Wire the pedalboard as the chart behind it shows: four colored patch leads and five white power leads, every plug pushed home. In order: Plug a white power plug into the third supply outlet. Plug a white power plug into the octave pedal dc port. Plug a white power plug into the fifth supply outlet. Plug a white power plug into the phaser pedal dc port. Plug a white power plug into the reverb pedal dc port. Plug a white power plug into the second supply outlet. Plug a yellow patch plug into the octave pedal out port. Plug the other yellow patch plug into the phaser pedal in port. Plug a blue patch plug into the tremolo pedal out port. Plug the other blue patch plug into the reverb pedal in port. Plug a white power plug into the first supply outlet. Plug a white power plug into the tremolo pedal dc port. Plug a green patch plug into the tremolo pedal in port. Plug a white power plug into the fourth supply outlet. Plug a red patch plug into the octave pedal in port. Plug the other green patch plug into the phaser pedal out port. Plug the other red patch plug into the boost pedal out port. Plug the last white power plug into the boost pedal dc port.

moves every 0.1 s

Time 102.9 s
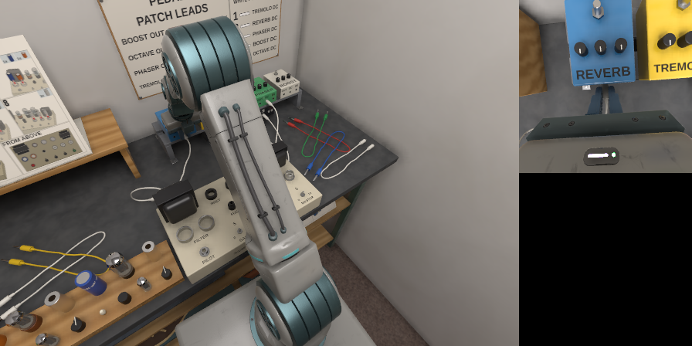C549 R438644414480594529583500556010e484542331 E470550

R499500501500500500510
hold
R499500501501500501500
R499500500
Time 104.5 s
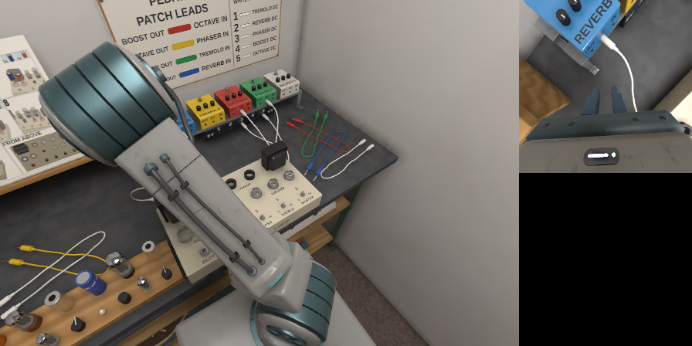C549 R430641391508594534597501475020e462541305 E470550

R491509479500532500500
R491509479500532500500
R491509478499531500500
R490511477499531500500
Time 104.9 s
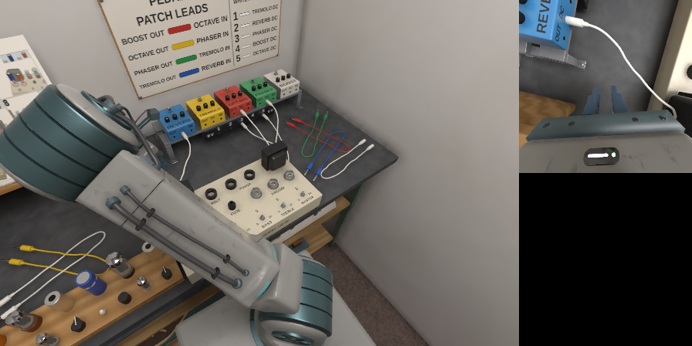C549 R426645381523594526575501433020e451548299 E470550

R489512476500531501500
R489514477500529501500
R490515478500526500500
R490517480500523500500
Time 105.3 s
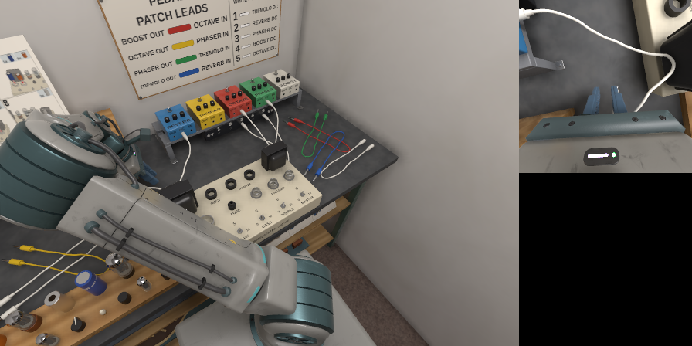C549 R421651371531594515539501408020e443556295 E470550

R490518482499519500500
R493518488499512500500
R497518494500506500500
R499512498500503501500
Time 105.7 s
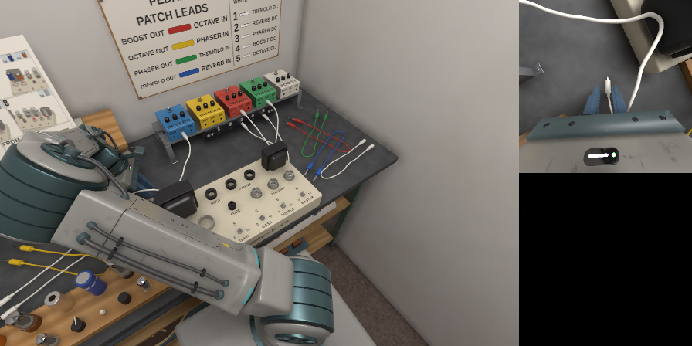C549 R418659366533594508520501402020e439562295 E470550

hold
hold
hold
R514502500500500499500
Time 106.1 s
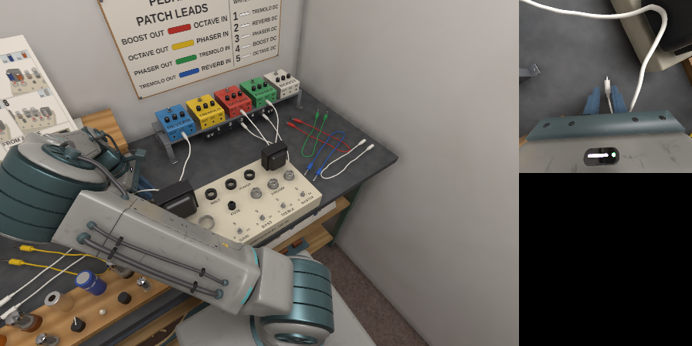C549 R418660366533594507519501402020e438562295 E470550

R526505501499501499500
R521507501
R510508501
R503509500
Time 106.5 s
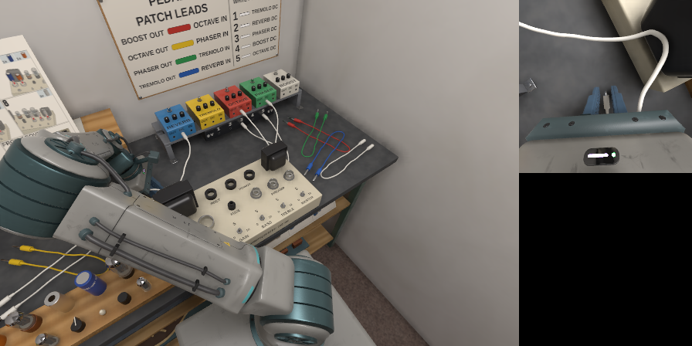C549 R426663366534594506518500402020e440560296 E470550

R502509500
R501508501
R499506500
R493503499
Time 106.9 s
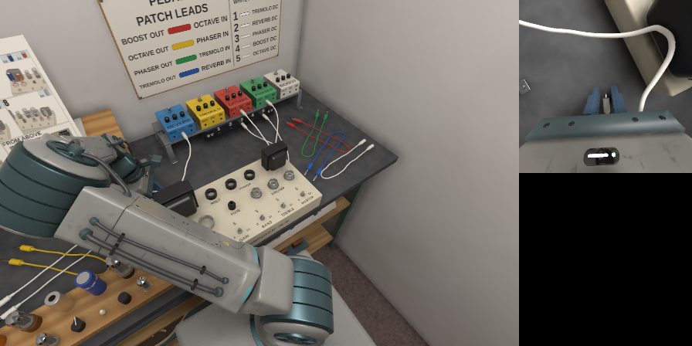C549 R426666366534594506518500402020e439562297 E470550

R486501498
R482500497
R484500497
R491501498
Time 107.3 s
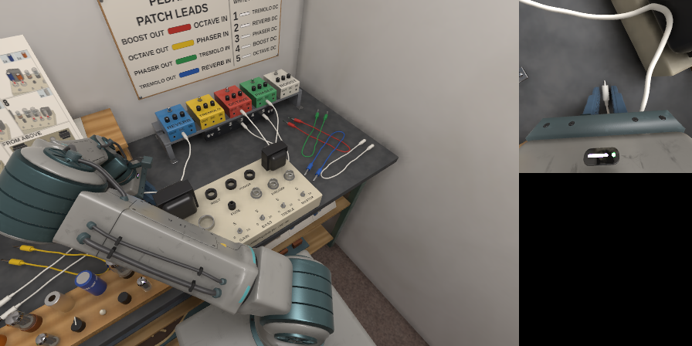C549 R420666365534594506518500402020e437565296 E470550

hold
hold
R499501500500500500479
hold
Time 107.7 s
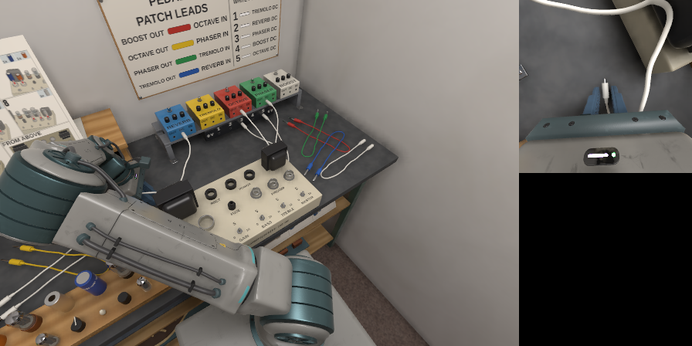C549 R419666365534594506518500402015e436565296 E470550

hold
R500502500
hold
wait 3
R503493503
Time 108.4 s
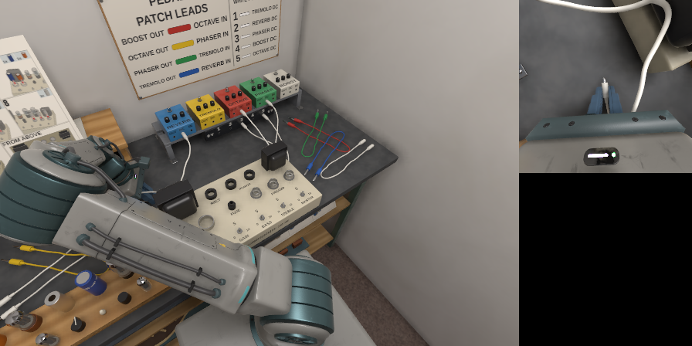C549 R419666365534594506518500402010e436565296 E470550

R506484507500498500500
R512473513500494500500
R517467518500489500500
R523464525500482500500
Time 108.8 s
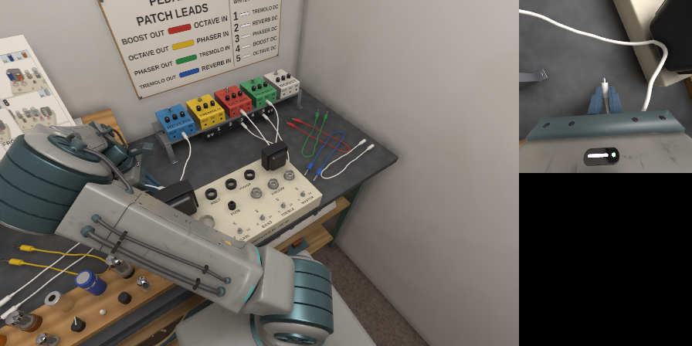C549 R424656370533594509527500404010e442558297 E470550

R529465530500476500500
R532470534500472500500
R534476535500469500500
R533482535500468500500
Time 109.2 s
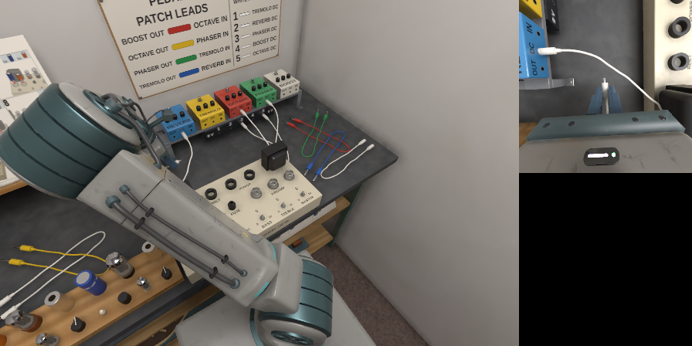C549 R437643384526594521563500422010e454546301 E470550

R532487535501467500500
R531493534501467500500
R531496533500468500500
R531499532500468500500
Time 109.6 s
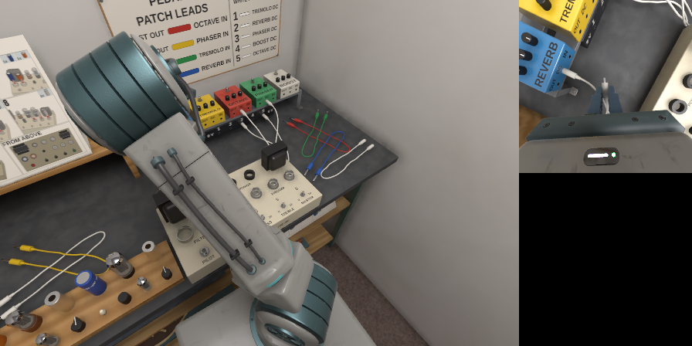C549 R451639399513594532592500462010e469538310 E470550

R531502533500467500500
R532505533500467500500
R532508535500468500500
R532513536500469500500
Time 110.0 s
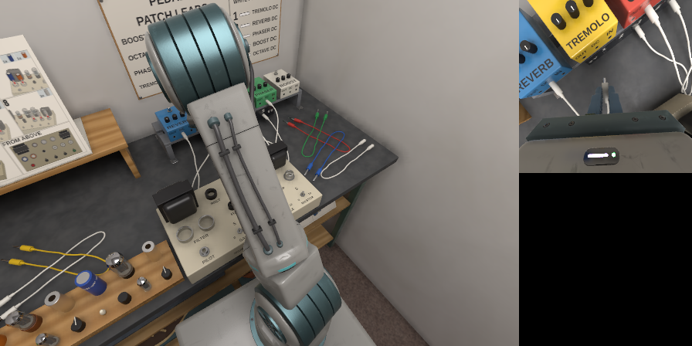C549 R465641414497594534600500510010e486536324 E470550

R532518537500470500500
R529521535500474501500
R523523530500480501500
R515524523500485500500
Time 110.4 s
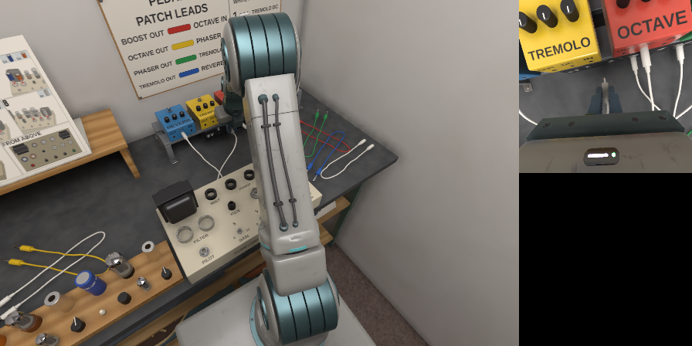C549 R477650428484594530589501546010e502544341 E470550

R507523518500490500500
R502520512501495500500
R499516507501498500500
R498508503
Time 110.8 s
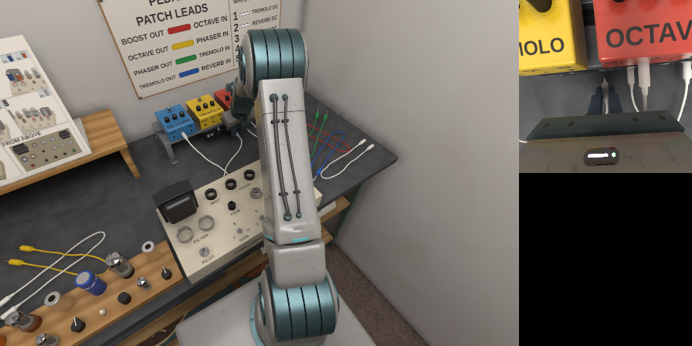C549 R479659434481594529583500555010e505551349 E470550

hold
hold
hold
R499500501
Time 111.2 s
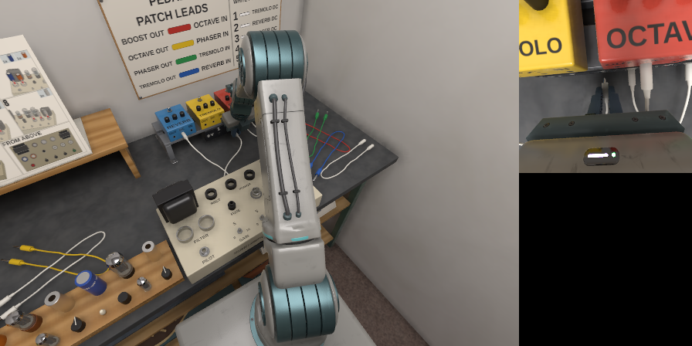C549 R478659434481594529583500555010e505551350 E470550

R497499503500499500500
R496499504
R496499504499499499500
R497499504
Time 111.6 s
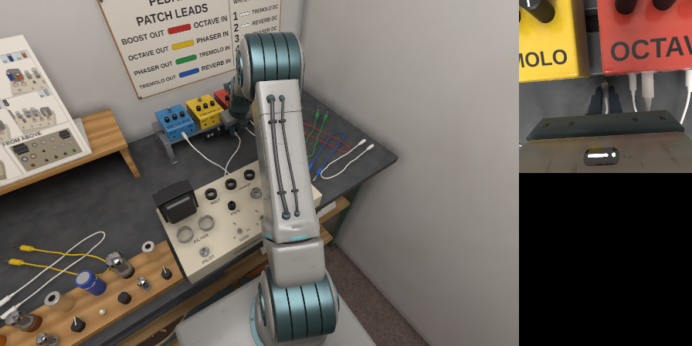C549 R477659436481594528583500556010e504552350 E470550

R497500504500500500500
R496501505
R496501506
R495501507
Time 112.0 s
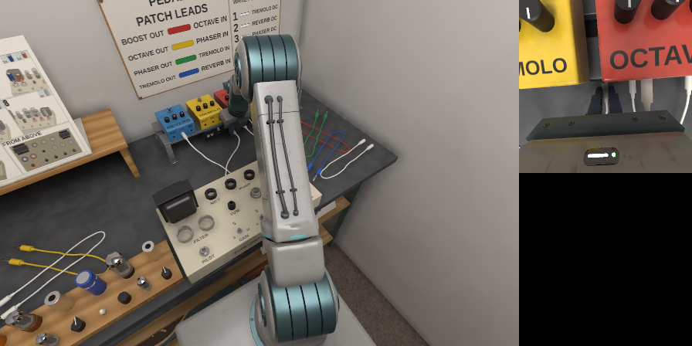C549 R476659438481594527583500556010e503553352 E470550

R495501507
R494501509
R495501507
hold
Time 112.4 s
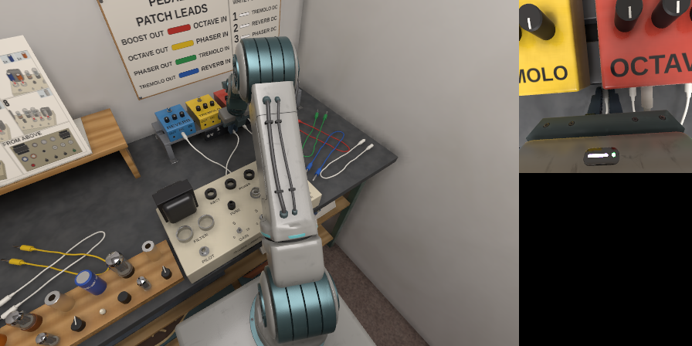C549 R475659439482595527583500556010e502554353 E470550

R496501505
R497501503
R498501502
hold
hold
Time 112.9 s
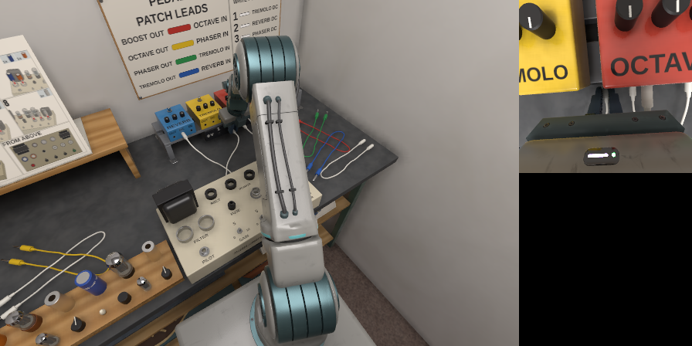C549 R475659439482594527583500556010e503554352 E470550

R499500501500500500500
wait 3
R500500500500500500500
hold
hold
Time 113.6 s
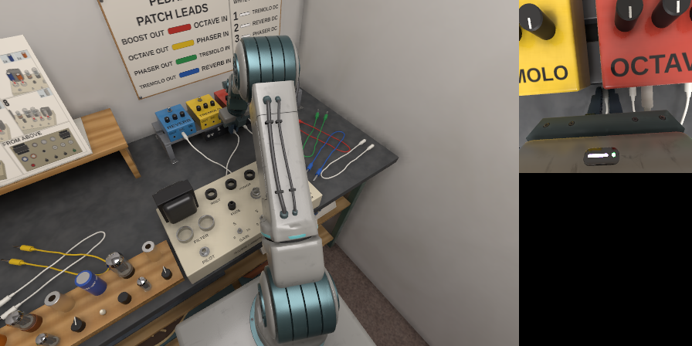C549 R476659438482595527583500556010e503554352 E470550

hold
R500500500500500500510
R499501501
R498501502501500501500
hold
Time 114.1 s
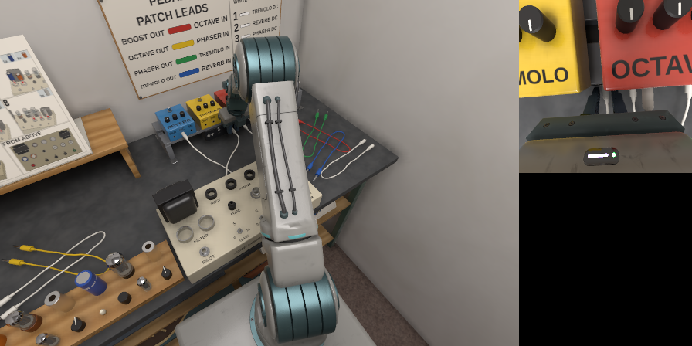C549 R475659439481594528583500556020e503554352 E470550

hold
hold
R501498499
R502490496
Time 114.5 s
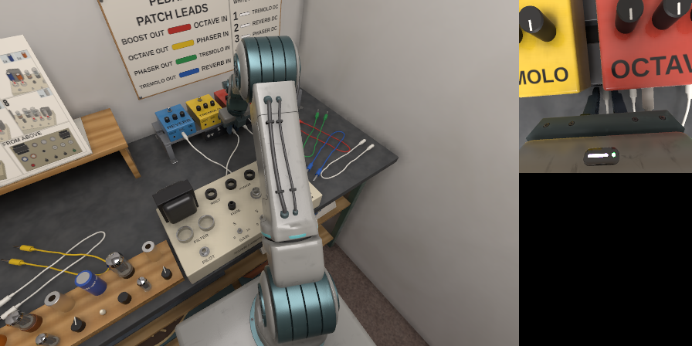C549 R475659439481594528583500556020e503554352 E470550

R502480492500499500500
R499471487500498500500
R494467479500497500500
R482467470500496500500
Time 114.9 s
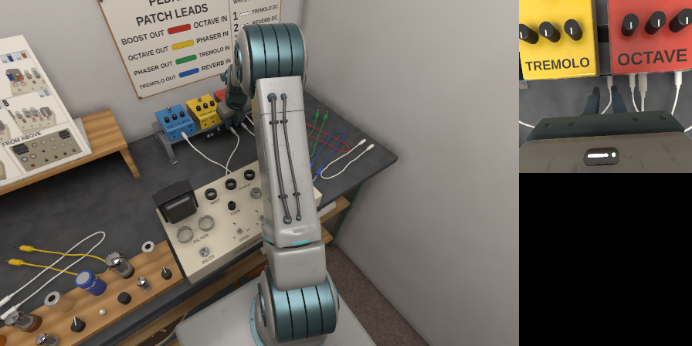C549 R475647433480594528582500558020e504546344 E470550

R471470463500495500500
R464478461500494500500
R460484460500493500500
R458490460499493500500
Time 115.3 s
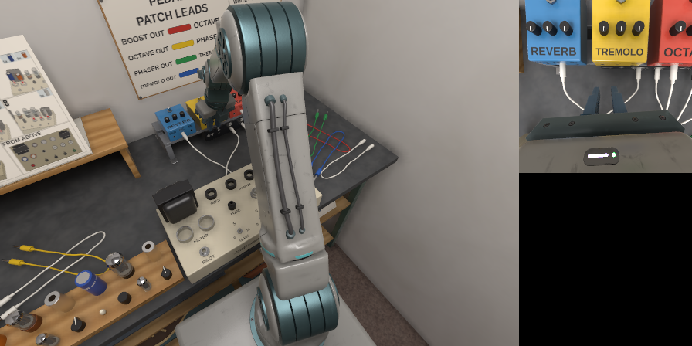C549 R460637416478594526576500565020e500536331 E470550

R456493460499492500500
R455496461500491500500
R454498461500491500500
R454500462500491500500
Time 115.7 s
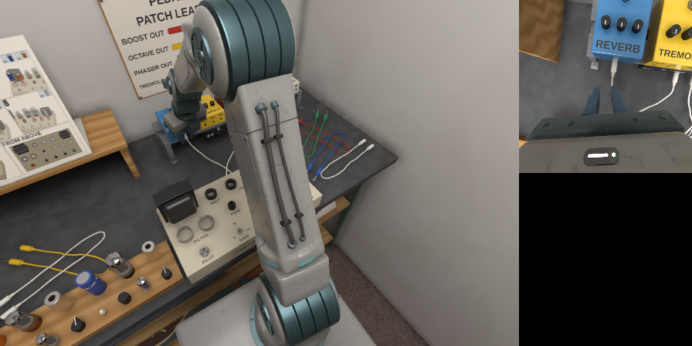C549 R440635399475594523567500574020e495533323 E470550

R454502462500490500500
R454502463500490500500
R454503463500490500500
R453505463500490500500
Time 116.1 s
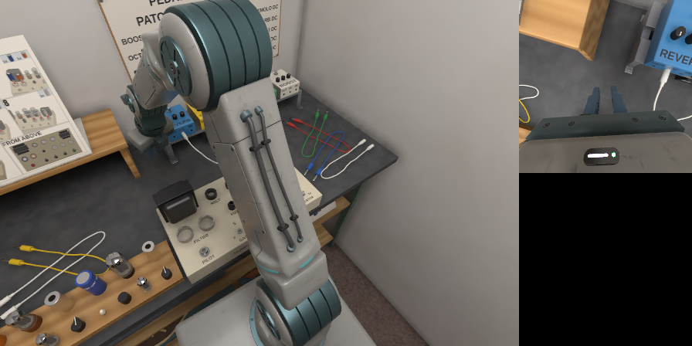C549 R420636383472594519556499583020e488533319 E470550

R453506463500490500500
R453507463500490500500
R454508463500489501500
R454509464500490501500
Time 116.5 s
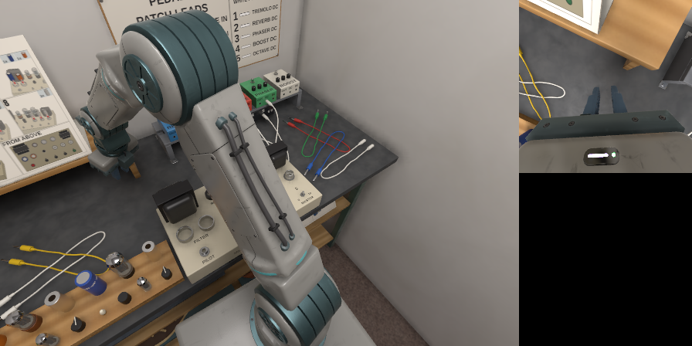C549 R400639367469594515542499591020e478536317 E470550

R454509465500490500500
R453510464500491500500
R453511465500491500503
R454511465500492501500
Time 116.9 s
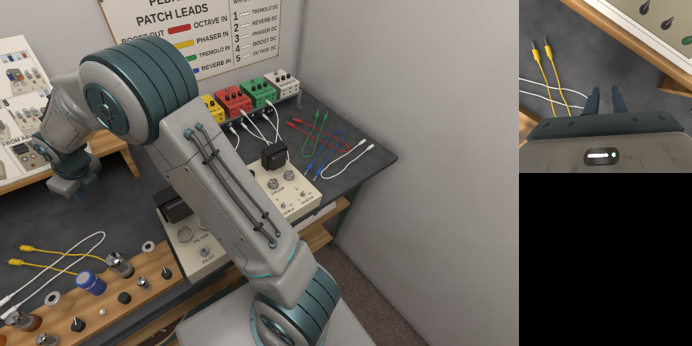C549 R379643351468594511529499596023e466542315 E470550

R454512465500492501500
R454513465500493500500
R455514466500494500500
R458515469500494501500
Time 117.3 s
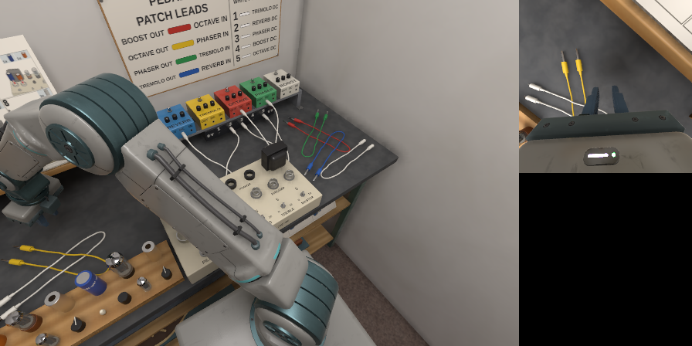C549 R359649336467594507518499598023e452551311 E470550

R463515473500495501500
R468515477500497501500
R475515482500498501500
R484515489
